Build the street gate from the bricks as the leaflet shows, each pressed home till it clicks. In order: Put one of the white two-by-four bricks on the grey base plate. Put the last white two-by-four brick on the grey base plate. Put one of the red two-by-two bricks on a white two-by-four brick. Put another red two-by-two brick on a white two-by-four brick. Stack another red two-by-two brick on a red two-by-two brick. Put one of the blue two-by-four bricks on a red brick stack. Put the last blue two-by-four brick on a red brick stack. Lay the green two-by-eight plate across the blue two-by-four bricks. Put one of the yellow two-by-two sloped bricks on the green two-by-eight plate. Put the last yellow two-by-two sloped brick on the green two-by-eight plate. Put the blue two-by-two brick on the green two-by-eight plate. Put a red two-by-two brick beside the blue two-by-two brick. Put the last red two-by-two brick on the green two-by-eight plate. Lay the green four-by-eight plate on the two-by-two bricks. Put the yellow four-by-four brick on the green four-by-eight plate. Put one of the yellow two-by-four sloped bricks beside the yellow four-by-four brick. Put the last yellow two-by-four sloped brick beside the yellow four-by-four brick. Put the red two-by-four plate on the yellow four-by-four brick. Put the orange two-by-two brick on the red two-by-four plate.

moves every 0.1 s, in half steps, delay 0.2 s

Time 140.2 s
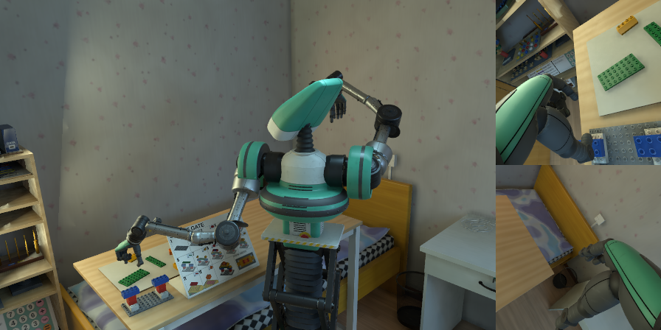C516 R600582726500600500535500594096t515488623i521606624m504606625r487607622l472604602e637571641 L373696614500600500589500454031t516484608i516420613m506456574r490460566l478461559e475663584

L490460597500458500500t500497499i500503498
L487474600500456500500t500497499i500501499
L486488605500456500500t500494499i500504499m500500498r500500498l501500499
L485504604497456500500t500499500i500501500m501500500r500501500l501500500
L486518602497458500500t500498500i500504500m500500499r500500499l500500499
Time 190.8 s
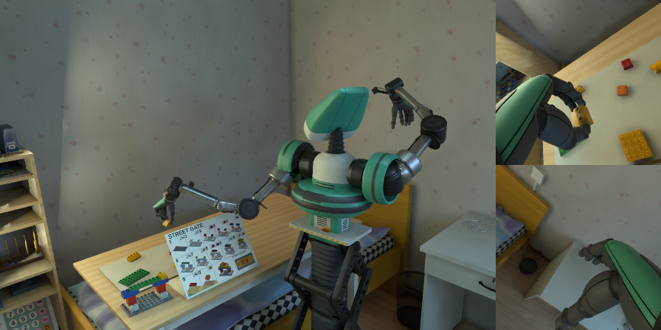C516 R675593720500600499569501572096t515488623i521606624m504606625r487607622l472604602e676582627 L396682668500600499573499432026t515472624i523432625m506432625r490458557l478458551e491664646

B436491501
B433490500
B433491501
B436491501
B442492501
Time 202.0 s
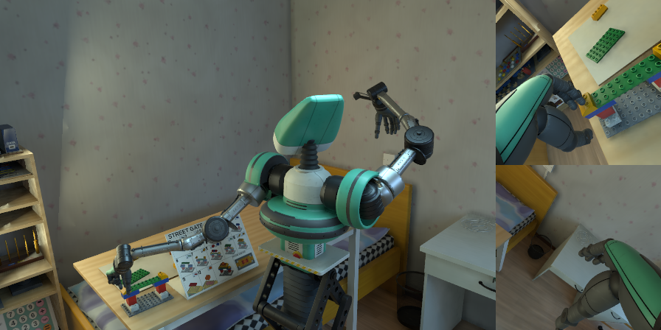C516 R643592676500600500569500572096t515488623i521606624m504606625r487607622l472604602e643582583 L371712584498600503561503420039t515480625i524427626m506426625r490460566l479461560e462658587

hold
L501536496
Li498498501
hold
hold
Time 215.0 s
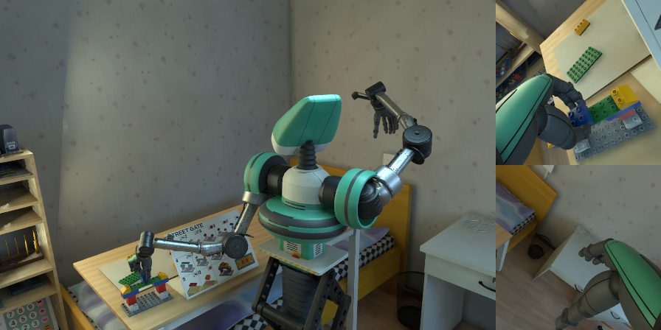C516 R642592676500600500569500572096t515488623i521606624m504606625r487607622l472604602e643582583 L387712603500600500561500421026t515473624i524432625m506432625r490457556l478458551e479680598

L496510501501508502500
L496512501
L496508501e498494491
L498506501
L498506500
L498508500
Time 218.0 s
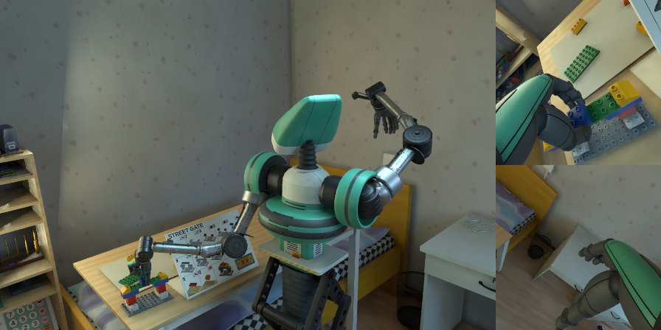C516 R642592676500600500569500572096t515488623i521606624m504606625r487607622l472604602e643582583 L386716603499600500559501419036t515478624i523427625m506427625r490458557l478458551e479679597

L500490500l500501503
L500478500l501502505
L500462500i501500500r500500502l501501504
L500454500r500500502l501501503
L500460498r500500502
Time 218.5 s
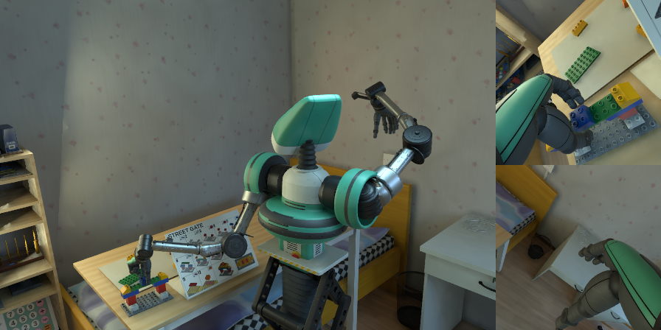C516 R642592676500600500569500572096t515488623i521606624m504606625r487607622l472604602e643582583 L385711603499600500558501419043t515482624i524425625m506424625r490460563l479461558e479678596

L500478498r500500502l500500501
Lr500500502
hold
hold
R500494500 L498496501e500492492
R498482500e498482500 L500484502e506470468
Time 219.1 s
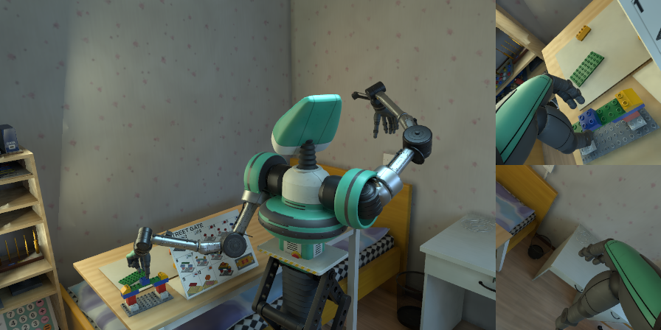C516 R642592676500600500569500572096t515488623i521606624m504606625r487607622l472604602e643582583 L386707603499600501558501419043t515482624i524425625m506424625r490460566l478461559e478677595

R499462498e497464497 L500466500e510444449
R499448498e494450499 L500450498e510426443
R500442498e492446500 L500444500e507420446
R502448500e494450501 L500446500e505424454
R501456502e496454499 L502452500e503428462
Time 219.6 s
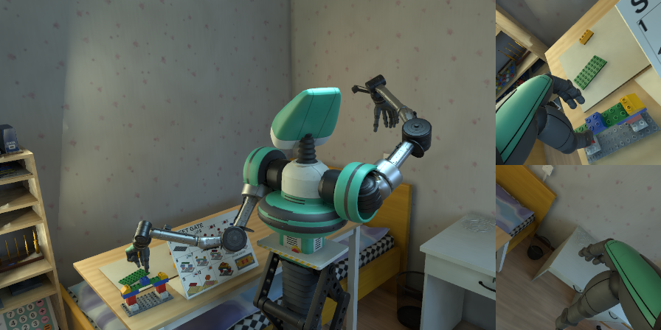C516 R642580675500600500569500572096t515488623i521606624m504606625r487607622l472604602e642573583 L385696603499600500559501419043t515482624i524425625m506424625r490460566l478461559e480664584

R501462502e500458498 L502458500e504430468
R501470502e505460497 L501468502e503430472
R502484500 L500482500e502446476
Le500472484
hold
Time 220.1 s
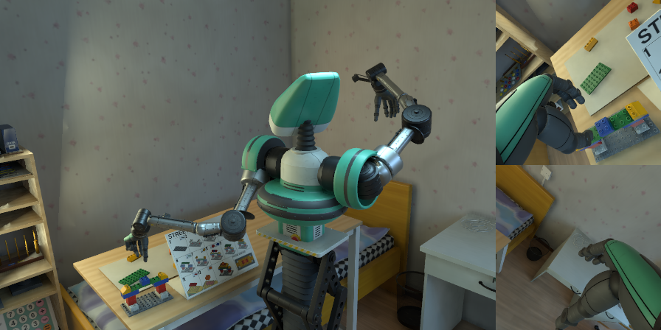C516 R642573676500600500569500572096t515488623i521606624m504606625r487607622l472604602e642563583 L385688603499600500559501419043t515482624i524425625m506424625r490460566l478461559e481647576

hold
hold
hold
L499494520500508500500i500499500e491508512
L500488543500518500500e481516528
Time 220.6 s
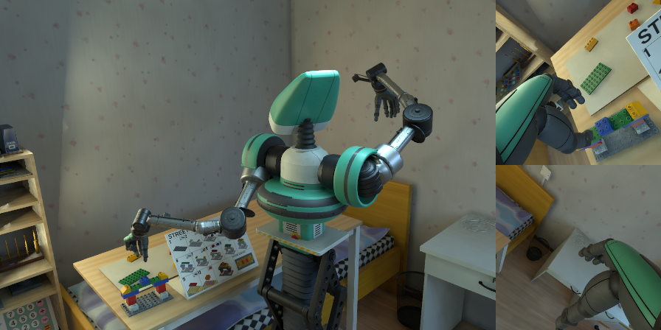C516 R642573676500600500569500572096t515488623i521606624m504606625r487607622l472604602e642563583 L385688603499600500559501419043t515482624i524425625m506424625r490460566l478461559e481646575

L498484569500528500500e469526550
L496478583500532500500e461530567
L497478596500536500500e457528576
L500478601500538500500e455512565
L508480603500540500500e459498550
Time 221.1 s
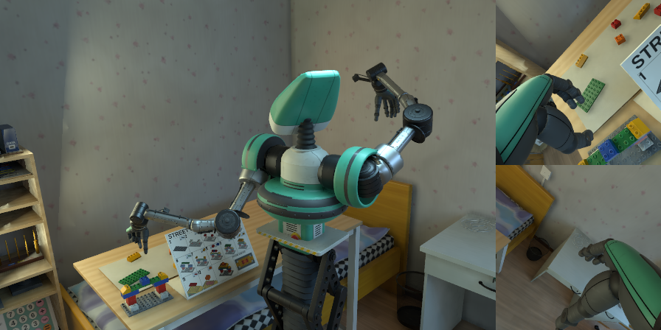C516 R642573676500600500569500572096t515488623i521606624m504606625r487607622l472604602e642563583 L384685620499600501539501408044t515482624i524424625m506424625r490460566l478461559e473652587

L517482601500540500500e463492541
L528486597500540500500e473496537
L537492595500538500500
L545498593500538498500
L552502593502540499500
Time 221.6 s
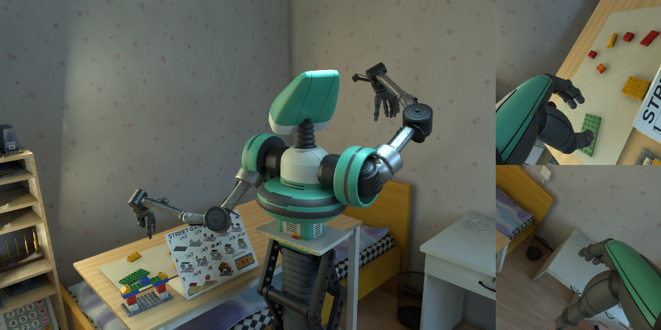C516 R642573676500600500569500572096t515488623i521606624m504606625r487607622l472604602e642563582 L388681645499600500506500400044t515482624i524424625m506424625r490460566l478461559e465652597

L557508588502540499500
L560514584502540500500
L563522579500540500500
L564530575500540500500
L565536571500538498500
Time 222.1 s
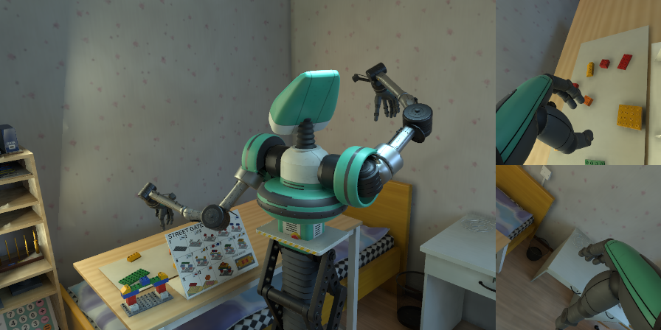C516 R642573676500600500569500572096t515488623i521606624m504606625r487607622l472604602e642563583 L403685669499600500468500405044t515482624i524424625m506424625r490460566l478461559e463654606

L566544567500538498500
L565552563500540498500
L564558559502540500500
L561562556502538500500
L560566551502538499500
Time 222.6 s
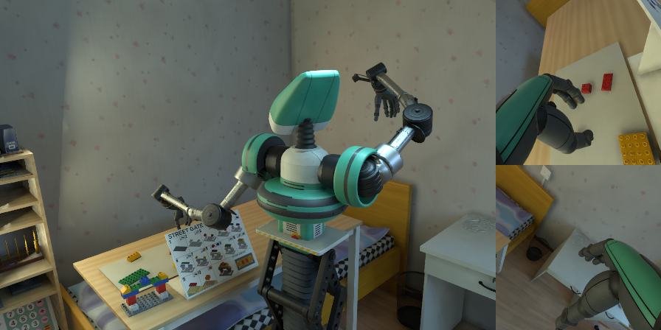C516 R642573676500600500569500572096t515488623i521606624m504606625r487607622l472604602e642563583 L417697685500600500441500419044t515482624i524424625m506424625r490460566l478461559e463656614

L558570551500540498500
L558570549500540500500
L555566546500538500500
L549562543502534500500
L541550535502526500500
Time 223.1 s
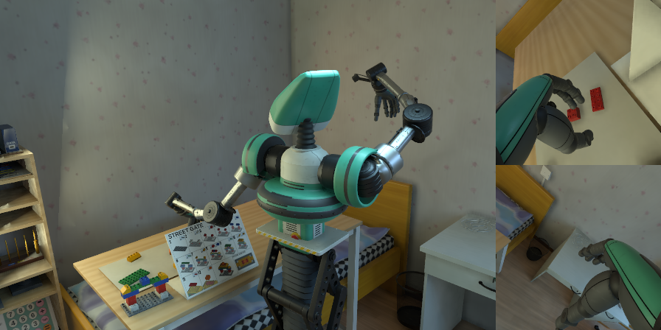C516 R642573676500600500569500572096t515488623i521606624m504606625r487607622l472604602e642563583 L431714698500600499417500444044t515482624i524424625m506424625r490460566l478461559e464657626

L531536526502520500500
L517518514
L505506503500504500500
hold
hold
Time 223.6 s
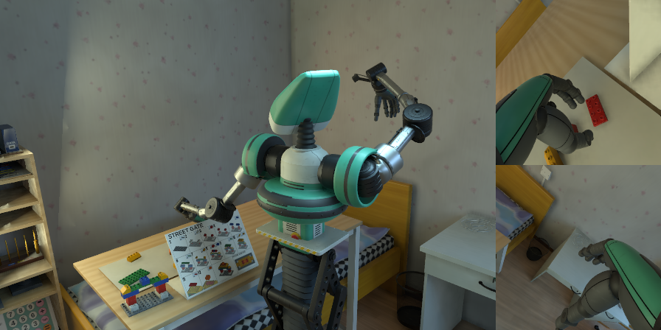C516 R642573676500600500569500572096t515488623i521606624m504606625r487607622l472604602e642563583 L437723703500600500410500457044t515482624i524424625m506424625r490460566l478461559e464657633

hold
B502504500
B508514500
B515528500
B520536500
B518534500
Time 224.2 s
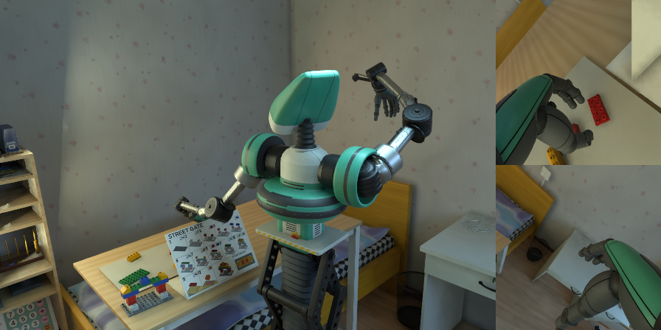C516 R641573678500600501569499572096t515488623i521606624m504606625r487607622l472604602e640563588 L436721707499600501410500456044t515482624i524424625m506424625r490460566l478461559e463657639

B512523500
hold
R508492469
hold
hold
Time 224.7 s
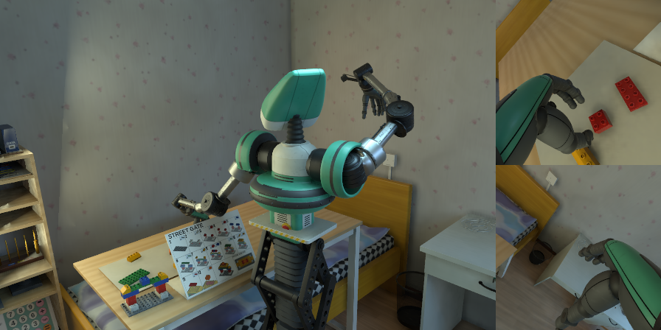C516 R636574695501600499569500572096t515488623i521606624m504606625r487607622l472604602e636563599 L431724721500600499410500456044t515482624i524424625m506424625r490460566l478461559e459657650

hold
hold
hold
hold
hold
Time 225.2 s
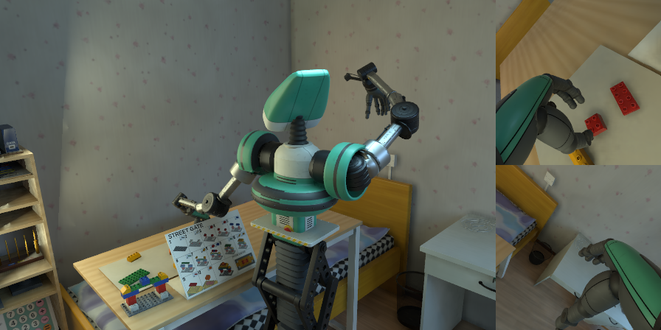C516 R636573693500600500569500572096t515488623i521606624m504606625r487607622l472604602e637563598 L432723720500600499410499456044t515482624i524424625m506424625r490460566l478461559e459657649

hold
L501516496 B500500500
L498540500500498500500
L498556501
L498554501500496500500
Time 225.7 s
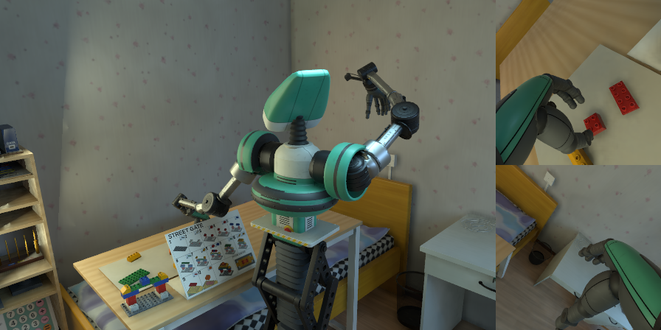C516 R637573691500600500569500572096t515488623i521606624m504606625r487607622l472604602e637563598 L432727719500600500410500456044t515482624i524424625m506424625r490460566l478461559e459657650

L500544498
L501530496
L500516498
hold
hold
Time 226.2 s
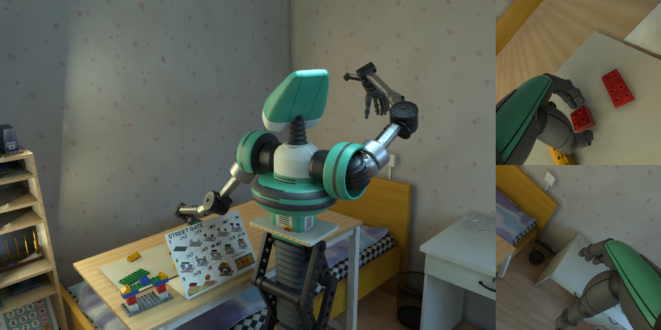C516 R637573692500600500569500572096t515488623i521606624m504606625r487607622l472604602e636563599 L432736718500600500411500455044t515482624i524424625m506424625r490460566l478461559e460657655

hold
hold
Lt500497500i500502500m500502500
Lt500492500i500508500m500507500
Lt500492500i500509500m500508500
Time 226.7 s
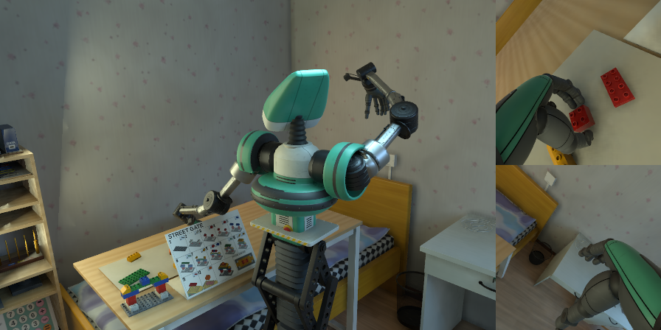C516 R637573692500600500569500572096t515488623i521606624m504606625r487607622l472604602e637563599 L432736719499600500411499455043t515482624i524424625m506425625r490460566l478461559e460657655

Lt500493499i499503499m500503499r500500499
Lt500501500i499501500m500500501r501500500
Lt500495499i499503499m500502499
Lt501484496i499510498m500509498r500500498l501500498
Lt503473491i499515496m500514495r499500497
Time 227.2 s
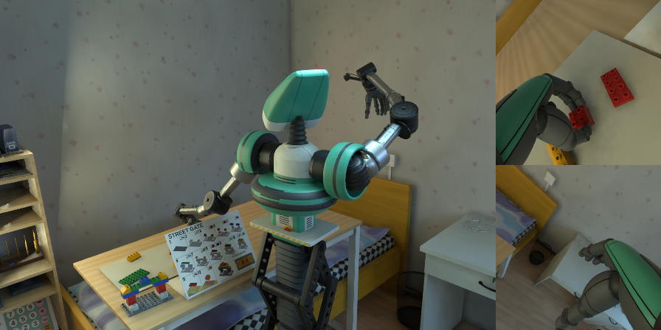C516 R637573692500600500569500572096t515488623i521606624m504606625r487607622l472604602e637563599 L432736719499600500411499454029t515475624i523431625m506431625r491460566l479461559e460657655

Lt503472490i499515496l501500497
R500500500 Lt503472490m499513495r500500497
Lr500500497l501500497
Li498515496
Lr500500497l500500498
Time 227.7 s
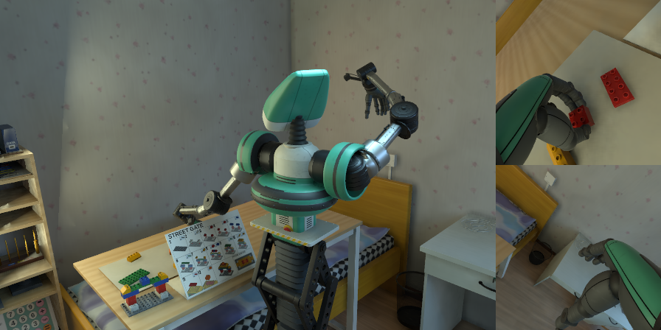C516 R637573692500600500569500572096t515488623i521606624m504606625r487607622l472604602e637563599 L432736719499600500411499454026t515473623i524433625m506432624r490460562l479461556e460657655

Ll500500498
L500494500
L500484500m500513495r500499498l500499498
L500474500
L498466500
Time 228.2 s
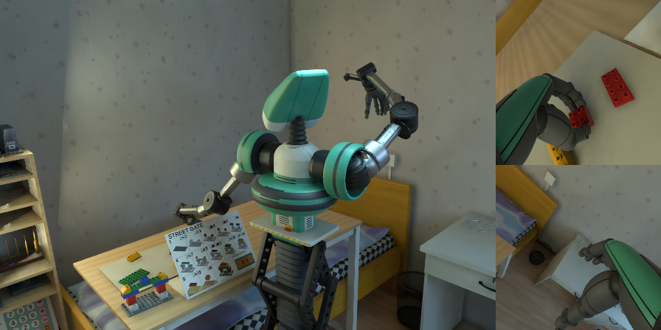C516 R637573692500600500569500572096t515488623i521606624m504606625r487607622l472604602e637563599 L432734719499600500411499454026t515473624i524433625m506432624r490460558l479460552e460657654

L492456490500494500500r500499499l500499499
L483448477500484500500
L466444455500472500500
L448444434500464500500r499499499l500499500
L433448418498460500500
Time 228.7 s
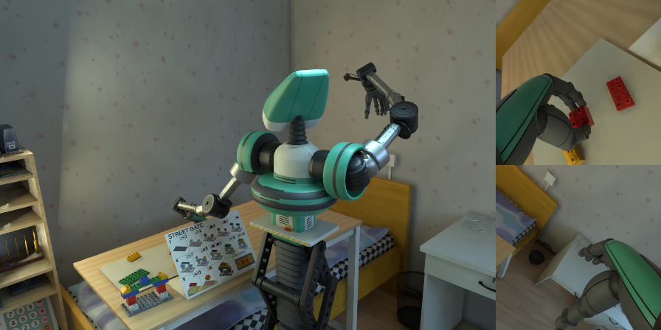C516 R637573692500600500569500572096t515488623i521606624m504606625r487607622l472604602e636563599 L427722713499600500418499443026t515473624i524433625m506432624r490458557l478459551e460658644

L429450413499458498500
L427452412499458498500
L428452415498458500500
L426454416498458501500
L425456418500458500500
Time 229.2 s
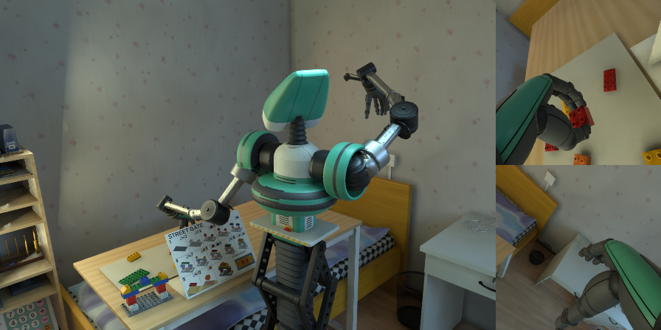C516 R637573692500600500569500572096t515488623i521606624m504606625r487607622l472604602e636563599 L411709691500600500443500418026t515473624i524433625m506432624r490458556l478458551e461657626

L424462414500458500500e501488461
L425466410498458500500
L428474406498458500500
L430478405498458500500
L436486400498458500500
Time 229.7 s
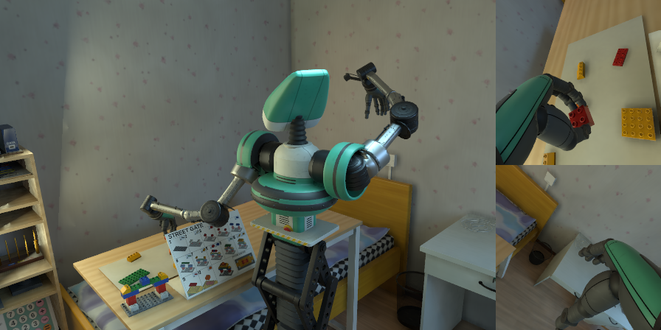C516 R637573692500600500569500572096t515488623i521606624m504606625r487607622l472604602e637563599 L395701671500600500473500404026t515473624i524433625m506432624r490458556l478458551e461653615

L441492397500460502500
L448500391500460502500
L458504387500458502500
L464506384498458500500e518500476
L473510382498458500500e520512493
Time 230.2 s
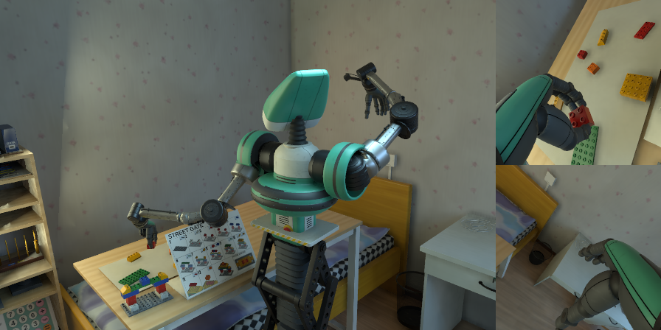C516 R637573692500600500569500572096t515488623i521606624m504606625r487607622l472604602e637563599 L381699640500600501512501401026t515473624i524433625m506432624r490458556l478458551e462650606

L481516382498458500500e521522505
L490520380498458500500e522524510
L497522386498460500500e518520509
L501522393498462500500e516514504
L501520410498468501500e511504497
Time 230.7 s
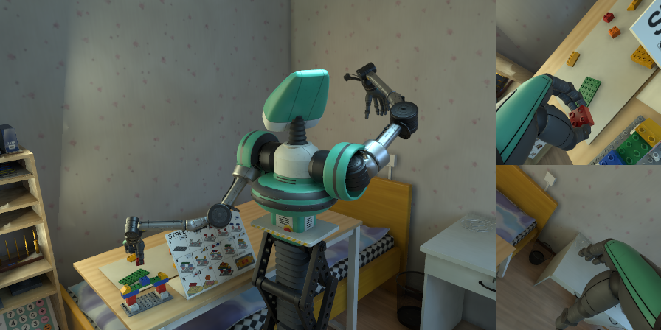C516 R637573692500600500569500572096t515488623i521606624m504606625r487607622l472604602e636563599 L378703611501600501546501411026t515473624i524433625m506432624r490458556l478458551e467654606

L503516429498476501500
L501510455498486500500
L501504480498494500500
Lt504472490i497516495m499513496r500499499
hold
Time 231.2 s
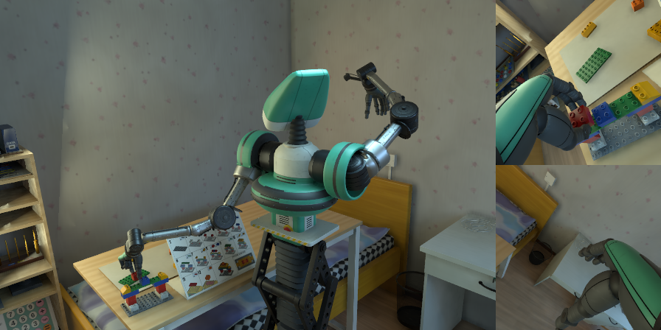C516 R637573692500600500569500572096t515488623i521606624m504606625r487607622l472604602e637563599 L379706598501600501559500419026t515473624i524433625m506432624r490458556l478458551e469653605

hold
L496514499500498500500
L492526498
L494532499501498502500
L496526499
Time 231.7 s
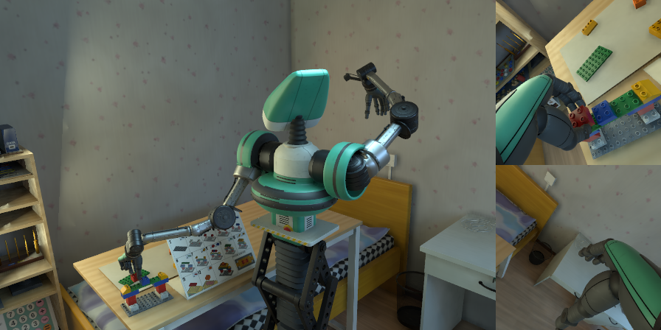C516 R637573692500600500569500572096t515488623i521606624m504606625r487607622l472604602e637563599 L378709598500600501560500420026t516473624i523433625m505433625r490457556l478458551e468653605

L500518500
L500506500
hold
Lt502473490m500511495
hold
L502500500500504500500
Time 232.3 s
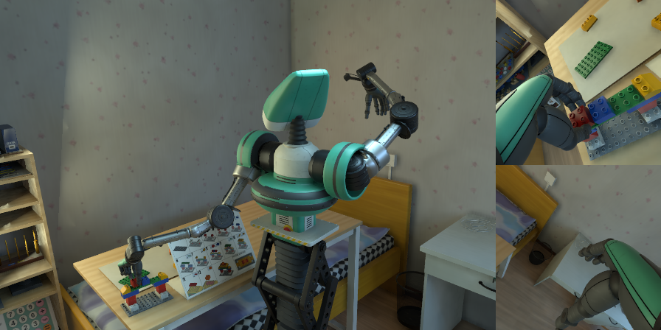C516 R637573692500600500569500572096t515488623i521606624m504606625r487607622l472604602e637563599 L378712598499600501560501420026t516473624i523433625m505433625r490457556l478458551e467653606

L502502500500508500500
L502504500500510500500
L500506500
L502506500
L501504502
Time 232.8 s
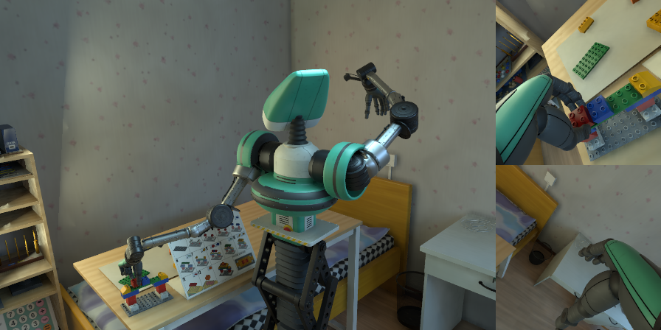C516 R637573692500600500569500572096t515488623i521606624m504606625r487607622l472604602e637563599 L379713598499600501556501417026t516473624i523433625m506433625r490457556l478458551e466652605

L503504503
L503504503
L503508503e503500495
L502512500e500496492
L502514500e498496493
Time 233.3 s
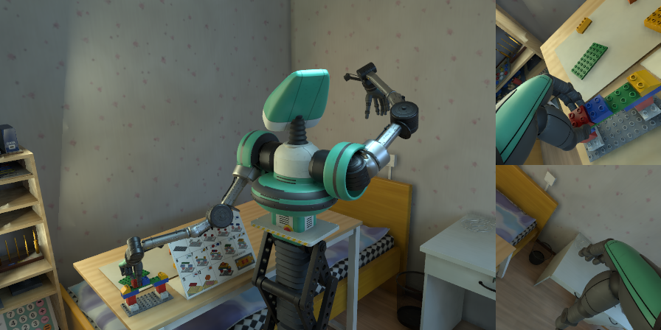C516 R637573692500600500569500572096t515488623i521606624m504606625r487607622l472604602e637563599 L379714598499600501556501417026t515474624i523433625m506433624r490457556l478458551e467652605

Le499500498
L502512500500500498500
hold
hold
L502508500
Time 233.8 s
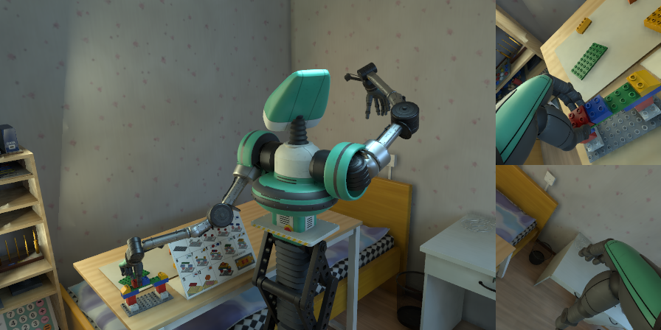C516 R637573692500600500569500572096t515488623i521606624m504606625r487607622l472604602e637563599 L379714598499600501556502417026t515474623i523433625m506433624r490457556l478458551e466651604

L502504500t502472490i499515495m500511496
L500502500
L500502498500498500500
L500504498
hold
L502504500
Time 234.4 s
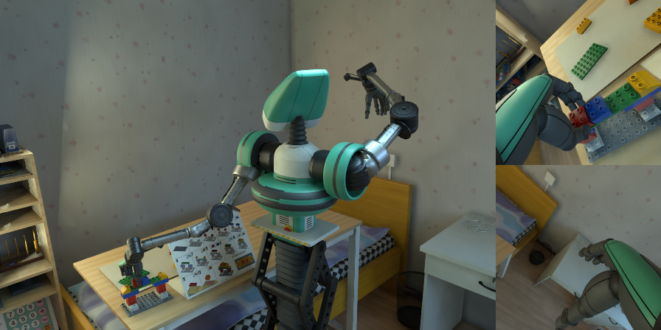C516 R637573692500600500569500572096t515488623i521606624m504606625r487607622l472604602e637563599 L379714598499600501556502417026t515474623i523433625m506433624r490457556l478458551e467652604

L504504501e502506507
Le502508507
L503506503
L503510503
L502512500
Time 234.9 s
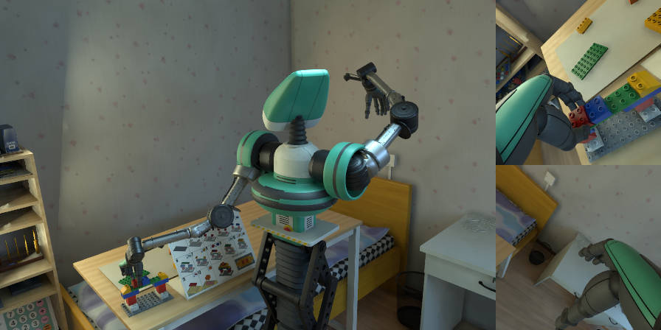C516 R637573692500600500569500572096t515488623i521606624m504606625r487607622l472604602e637563599 L379714598499600501556502417026t514474623i523433625m506433624r490457556l478458551e467653605

hold
L502512500
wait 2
L502508500
L502504500499498498500t505472490m500512496
L500502500499494498500
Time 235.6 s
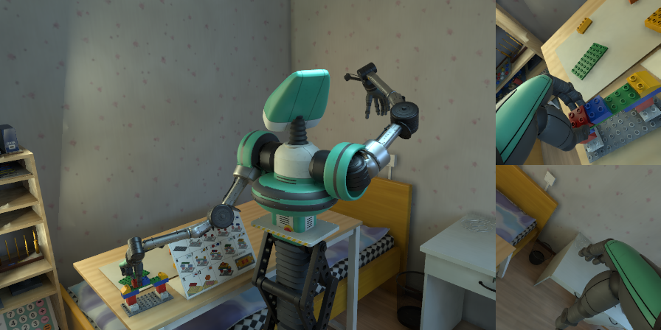C516 R637573692500600500569500572096t515488623i521606624m504606625r487607622l472604602e636563599 L379714598499600501557502418026t514473623i523433625m506432624r490457556l478458551e467652605

L500502498500488498500
Le506510508
L502504499
hold
L503502503
